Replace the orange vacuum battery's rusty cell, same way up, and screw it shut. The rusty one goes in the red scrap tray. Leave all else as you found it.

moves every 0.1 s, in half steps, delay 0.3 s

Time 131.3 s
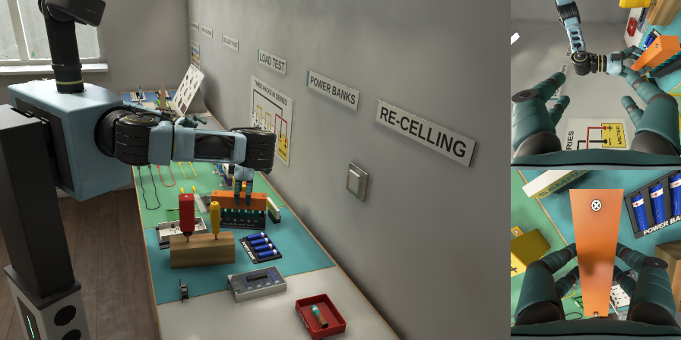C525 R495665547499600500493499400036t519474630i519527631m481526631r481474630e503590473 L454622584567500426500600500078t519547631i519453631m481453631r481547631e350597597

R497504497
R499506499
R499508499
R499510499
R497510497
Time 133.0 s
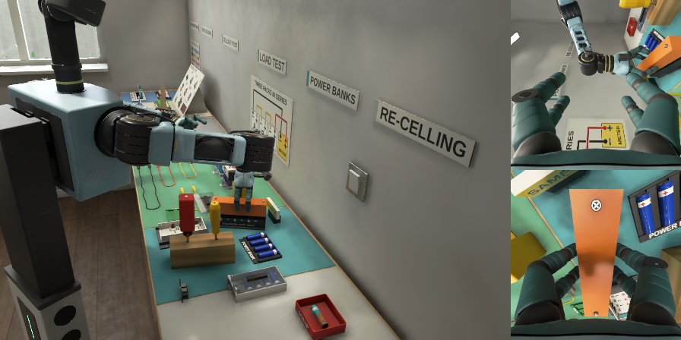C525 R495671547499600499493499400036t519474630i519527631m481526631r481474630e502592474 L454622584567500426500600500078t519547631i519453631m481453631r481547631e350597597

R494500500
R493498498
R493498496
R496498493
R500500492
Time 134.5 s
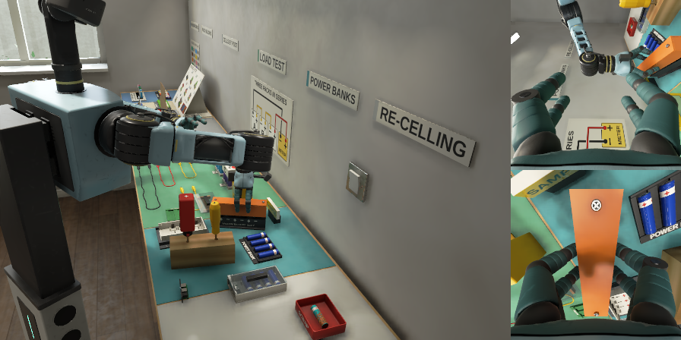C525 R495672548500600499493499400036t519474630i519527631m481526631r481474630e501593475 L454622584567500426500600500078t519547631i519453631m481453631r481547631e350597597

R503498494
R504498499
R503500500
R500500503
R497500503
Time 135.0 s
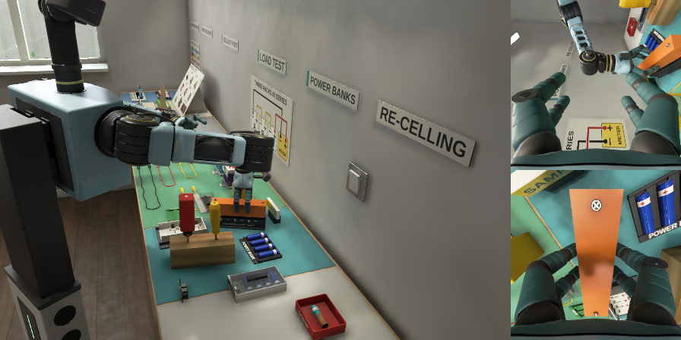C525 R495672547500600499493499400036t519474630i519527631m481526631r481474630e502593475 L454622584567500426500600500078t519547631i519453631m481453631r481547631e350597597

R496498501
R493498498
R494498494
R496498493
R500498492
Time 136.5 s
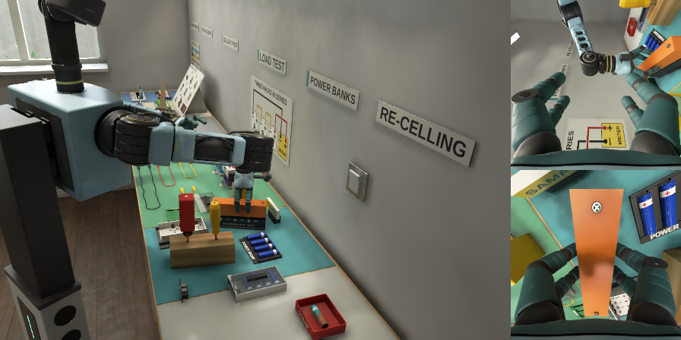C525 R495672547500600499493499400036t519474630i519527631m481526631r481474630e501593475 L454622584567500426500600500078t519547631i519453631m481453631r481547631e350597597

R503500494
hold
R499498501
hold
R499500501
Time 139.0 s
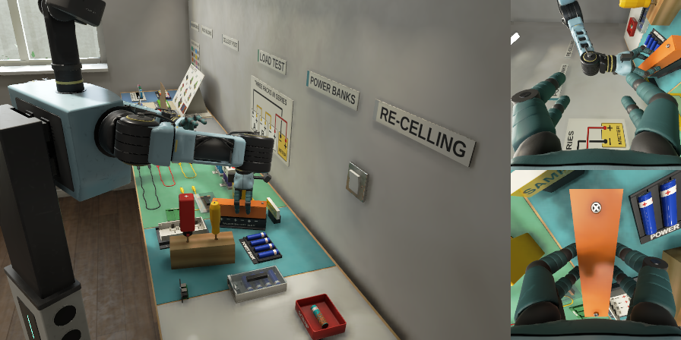C525 R495673547500600499493499400036t519474630i519527631m481527631r481474630e501593475 L454622584567500426500600500078t519547631i519453631m481453631r481547631e350597597

R500508497
R499498499500500500500
hold
hold
hold
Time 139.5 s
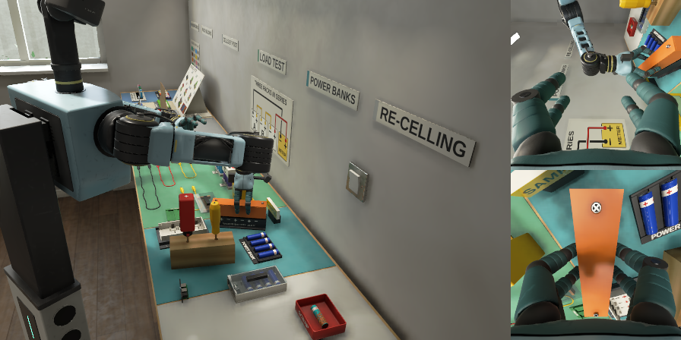C525 R495673547499600499493499400036t519474630i519527631m481526631r481474630e501593475 L454622584567500426500600500078t519547631i519453631m481453631r481547631e350597597

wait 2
R500500497
R500502497
R500506497
R499508499
R499510499
R500500497
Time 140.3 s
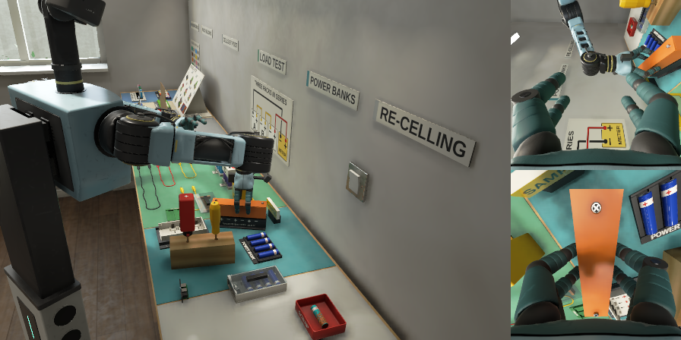C525 R495673547499600499493499400036t519474630i519527631m481526631r481474630e501593475 L454622584567500426500600500078t519547631i519453631m481453631r481547631e350597597

hold
hold
hold
hold
hold
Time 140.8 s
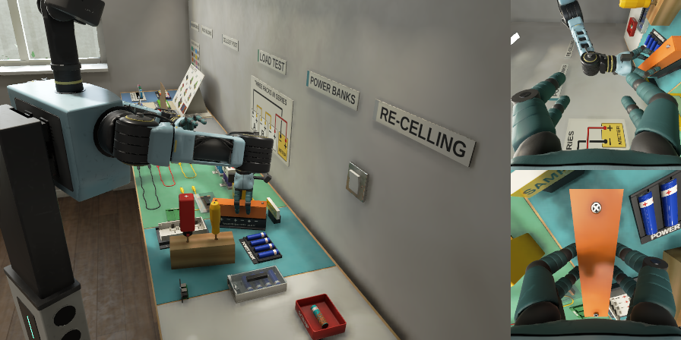C525 R495673547499600499493499400036t519474630i519527631m481526631r481474630e501593475 L454623584567500426500600500078t519547631i519453631m481453631r481547631e351597597

R499500499
hold
R497498497
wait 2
R496500499
R497504497t500511498
R497506497
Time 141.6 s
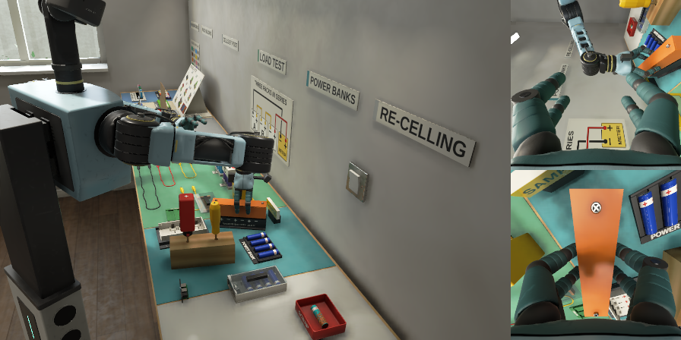C525 R495673547499600499493499400036t519474630i519527631m481526631r481474630e501593475 L454623584567500426500600500078t519547631i519453631m481453631r481547631e350597597

R497510497
hold
R499498499
hold
hold
hold
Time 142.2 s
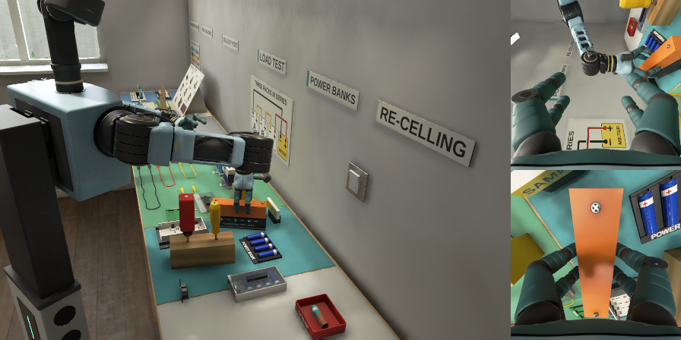C525 R495673547500600499493499400036t519474631i519527631m481526631r481474630e501594475 L454622584567500426500600500078t519547631i519453631m481453631r481547631e350597597

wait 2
R497500497
R496506499
R496510499
R497514497
hold
R499514499
R499516499
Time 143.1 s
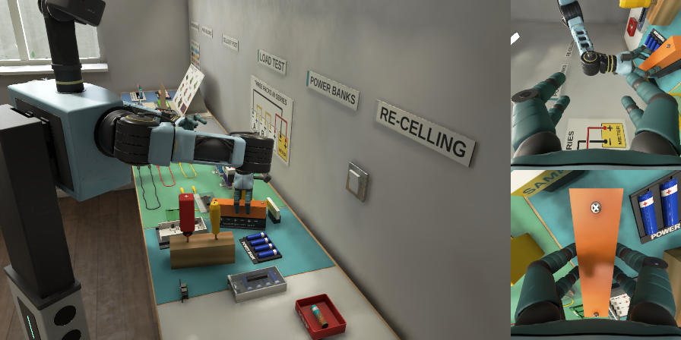C525 R495673547500600499493499400036t519474631i519527631m481526631r481474631e501594475 L454622584567500426500600500078t519547631i519453631m481453631r481547631e350597597

Rt500512496
hold
hold
R497516497
hold
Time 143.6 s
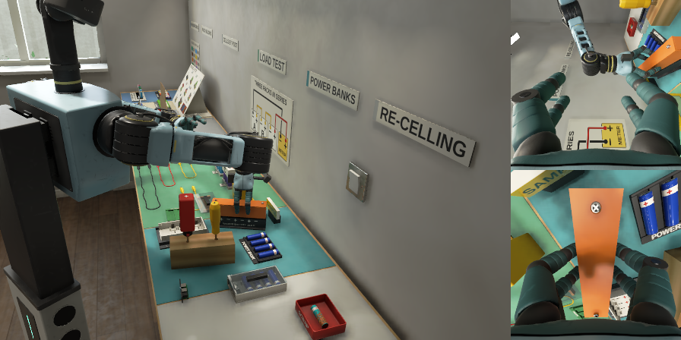C525 R495673547500600499493499400036t519474631i519527631m481526631r481474630e501594475 L454622584567500426500600500078t519547631i519453631m481453631r481547631e351597597

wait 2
R499500499
hold
R497498497
R499496496
R497492497
R497490497
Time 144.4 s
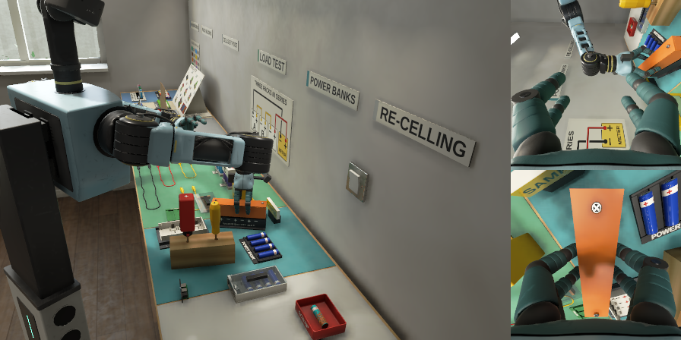C525 R495673547499600499493499400036t519475630i519527631m481527631r481474630e501594475 L454623584567500426500600500078t519547631i519453631m481453631r481547631e351597597

hold
hold
hold
hold
hold
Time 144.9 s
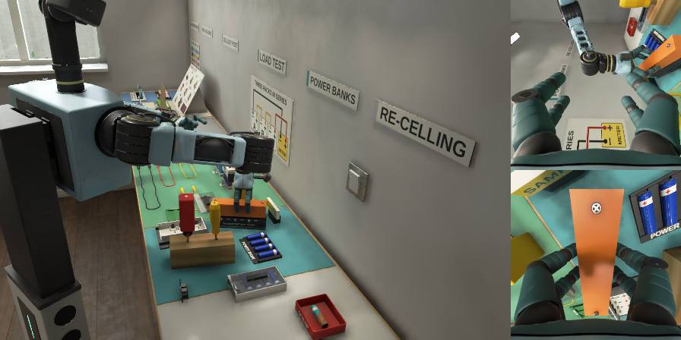C525 R495672547499600499493499400036t519474630i519527631m481527631r481474630e502593475 L454622584567500426500600500078t519547631i519453631m481453631r481547631e350597597

R499498499
hold
R499500499
R499500499
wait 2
R497498497
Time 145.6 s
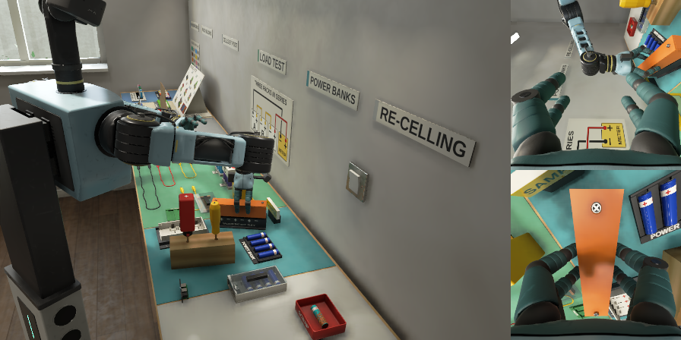C525 R495673547499600499493499400036t519474630i519527631m481527631r481474630e501593475 L454622584567500426500600500078t519547631i519453631m481453631r481547631e350597597

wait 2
Rt500506499i500490498m500490498r500510498
Rt500501500i500501500m500501500r500501500
Rt500498500i500502500m500502500r500498500
Rt500496500i500504500m500504500r500496500
Rt500492500i500507500m500508500r500492500
Rt500492500i500507500r500492500
Rt500494501i500505500
Rr500497500
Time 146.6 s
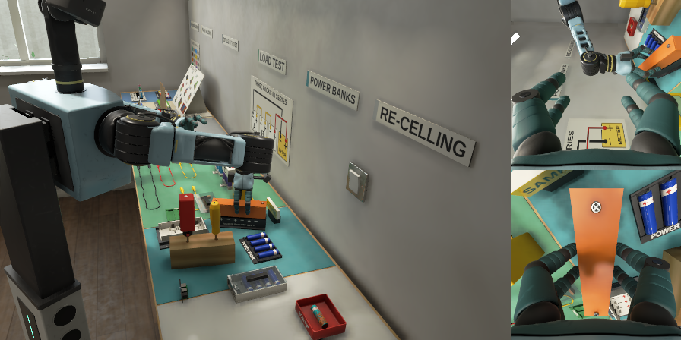C525 R495673547499600499493499400043t519471630i519530631m481530631r481471631e501593475 L454622584567500426500600500078t519547631i519453631m481453631r481547631e350597597

Rm500501500
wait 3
R500464497
R500428497
R499410499
R499416499
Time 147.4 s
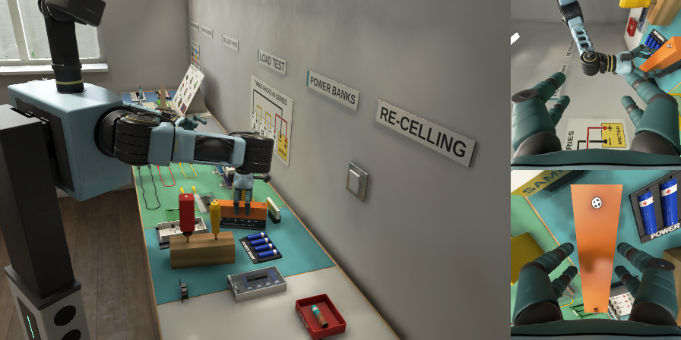C525 R495673547499600499493499400056t519464631i519536631m481536631r481464631e501594475 L454622584567500426500600500078t519547631i519453631m481453631r481547631e350597597

R499446499
R499474499
hold
hold
hold
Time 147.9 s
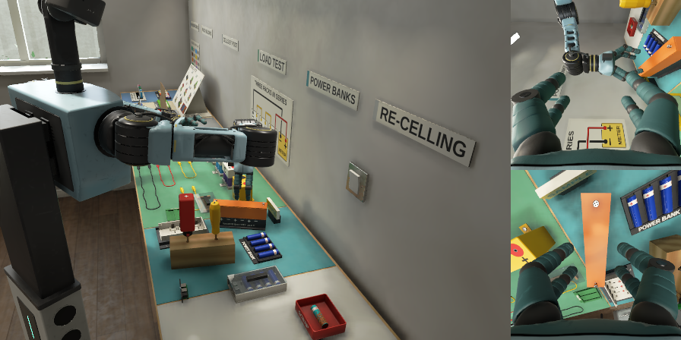C525 R495657547500600499493499400056t519464631i519536631m481536631r481464631e503587472 L454622584567500426500600500078t519547631i519453631m481453631r481547631e350597597

hold
B500502495
B500504486
B500508475
B500511466
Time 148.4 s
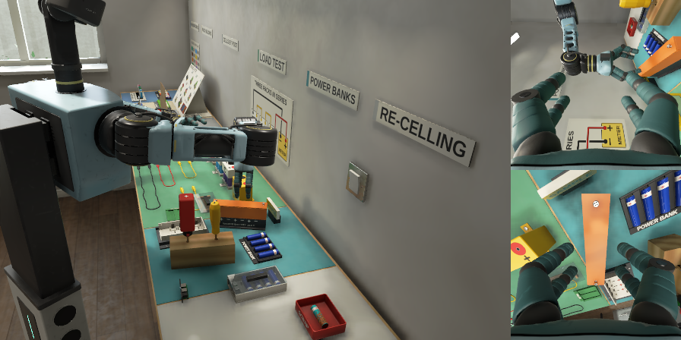C525 R495656547499600499493499400056t519464631i519536631m481536631r481464631e503587472 L454622584567500426500600500078t519547631i519453631m481453631r481547631e350597597

B501514457
B501516448
B501519440
B501521434
B502522429
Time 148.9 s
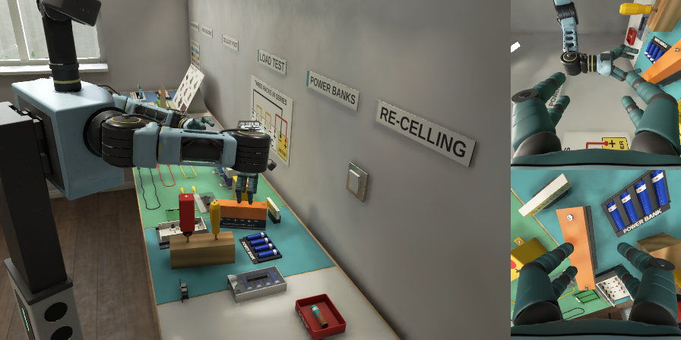C525 R498656537499600499481499402056t519464631i519536631m481536631r481464631e499587463 L463622578557500418500600500078t519547631i519453631m481453631r481547631e359597603

B502524425
B502525422
B502525420
B502525419
B502525420
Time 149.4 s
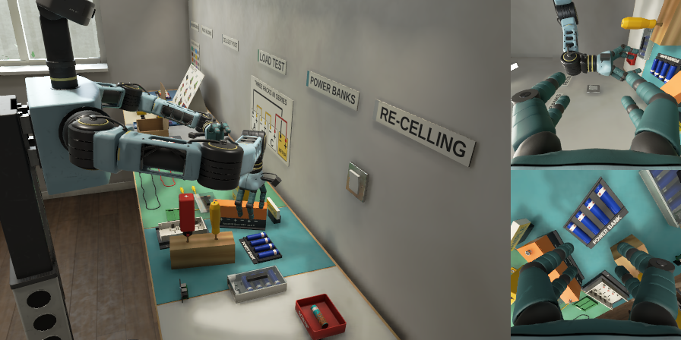C525 R501657513499600499456499410056t519464631i519536631m481536631r481464631e483587443 L478622562534500406500600500078t519547631i519453631m481453631r481547631e383597613

B502524423
B502523427
B501522431
B501520437
B501517444
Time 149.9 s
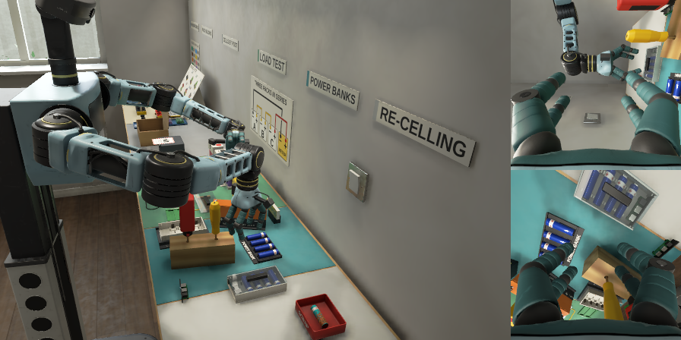C525 R497656486499600500431499427056t519464631i519536631m481536631r481464631e459587424 L489622540505500400500600500078t519547631i519453631m481453631r481547631e414597616

B501515452
B501512461
B500509471
B500506481
B500503490
